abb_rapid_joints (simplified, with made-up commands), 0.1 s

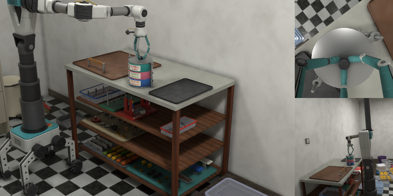R joints 81 94 -87 91 91 -82 -24, 381 -706 180, 1 2 -100, 93 36 2, 20, tips 0 -16 198, 15 8 199, -14 8 199. Torso joints 429. Base. Camera -1547 -2444 995, 69 61 -39, 66 -75 0
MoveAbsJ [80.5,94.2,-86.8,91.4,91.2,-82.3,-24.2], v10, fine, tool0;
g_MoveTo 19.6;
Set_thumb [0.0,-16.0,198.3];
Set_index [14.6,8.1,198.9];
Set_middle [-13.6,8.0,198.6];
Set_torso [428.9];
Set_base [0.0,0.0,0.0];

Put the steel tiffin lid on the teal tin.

MoveAbsJ [80.2,94.2,-87.1,91.5,91.2,-81.6,-24.2], v50, fine, tool0;
g_MoveTo 18.9;
Set_thumb [0.0,-17.1,198.3];
Set_index [15.6,8.7,198.9];
Set_middle [-14.7,8.6,198.7];
Set_base [0.0,0.1,0.0];
